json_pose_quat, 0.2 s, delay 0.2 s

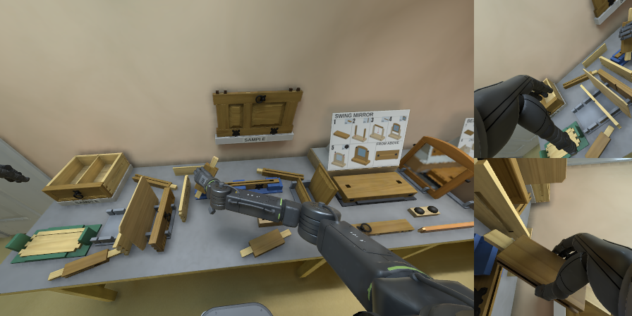R 597 89 170, 74 -13 -66, 40 87 29, 54, tips 13 7 105, 18 73 105, 3 73 105, -11 73 102, -23 75 92. L 363 468 430, 0 0 -100, -100 0 0, 81, tips 13 10 103, 18 -89 104, 3 -90 105, -11 -90 102, -24 -88 86. Base. Head -5 43. Camera 135 -5 715, 73 -7 -68, -9 -100 0
{"right": {"position": [0.597, 0.089, 0.170], "rotation": [0.412, 0.253, 0.874, 0.046], "gripper": 0.054, "thumb": [0.013, 0.007, 0.105], "index": [0.018, 0.073, 0.105], "middle": [0.003, 0.073, 0.105], "ring": [-0.011, 0.073, 0.102], "little": [-0.023, 0.075, 0.092]}, "left": {"position": [0.363, 0.468, 0.430], "rotation": [0.001, 0.707, -0.707, 0.000], "gripper": 0.081, "thumb": [0.013, 0.010, 0.103], "index": [0.018, -0.089, 0.104], "middle": [0.003, -0.090, 0.105], "ring": [-0.011, -0.090, 0.102], "little": [-0.024, -0.088, 0.086]}, "base": [0.000, 0.000, 0.000], "head": [-0.091, 0.751]}

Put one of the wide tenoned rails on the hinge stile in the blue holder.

{"right": {"position": [0.618, 0.099, 0.195], "rotation": [0.506, 0.114, 0.855, 0.025], "gripper": 0.039, "thumb": [0.012, 0.031, 0.101], "index": [0.017, 0.061, 0.105], "middle": [0.003, 0.068, 0.104], "ring": [-0.010, 0.070, 0.102], "little": [-0.023, 0.073, 0.092]}}
